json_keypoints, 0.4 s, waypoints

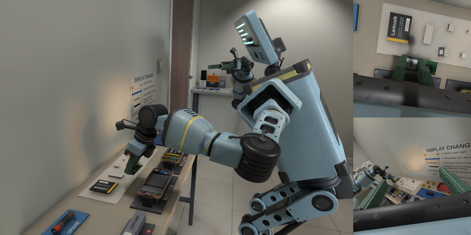R 416 -36 368, 50 86 -7, 85 -51 -11, 110. L 423 632 68, 36 12 -92, 26 -97 -3, 24. Base. Camera -43 1112 459, 50 -81 -30, -85 -53 4
{"right": {"points": [355.6, -139.2, 376.9, 360.5, -2.8, 375.9, 471.5, -68.9, 361.1]}, "left": {"points": [379.1, 616.9, 178.8, 428.5, 610.6, 67.4, 417.2, 653.0, 68.7]}, "base": [0.0, 0.0, 0.000]}

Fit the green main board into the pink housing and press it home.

{"right": {"points": [355.7, -139.2, 377.0, 360.6, -2.9, 376.0, 471.6, -69.0, 361.1]}, "left": {"points": [355.7, 600.2, 178.9, 400.6, 619.6, 67.6, 373.4, 648.9, 68.9]}, "base": [-0.1, 0.1, 0.000]}
